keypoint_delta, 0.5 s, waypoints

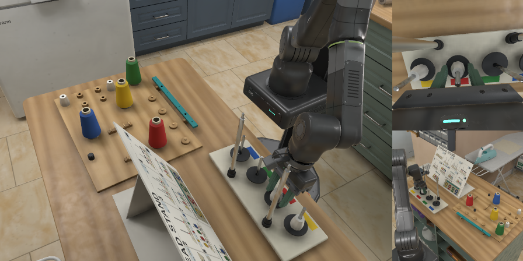R 240 711 468, -16 98 -8, -46 0 89, 44. Base. Camera 764, 3 72 70, 100 -4 0

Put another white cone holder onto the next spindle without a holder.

R503490501499499500499499500 B500500500
